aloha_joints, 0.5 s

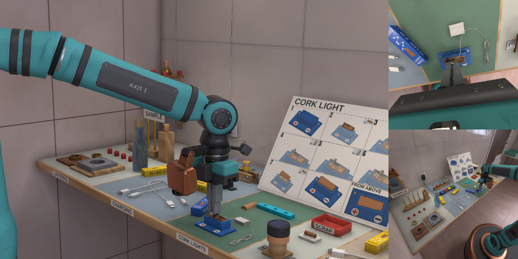R joints 53 -9 120 0 68 152, 355 -387 52, 0 0 -100, -41 -91 0, 4. Camera -697 -794 491, 89 39 -22, 40 -91 1
[0.919, -0.149, 2.093, -0.002, 1.195, 2.650, 0.04]

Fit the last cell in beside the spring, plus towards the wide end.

[0.917, -0.143, 2.110, -0.002, 1.172, 2.653, 0.00]
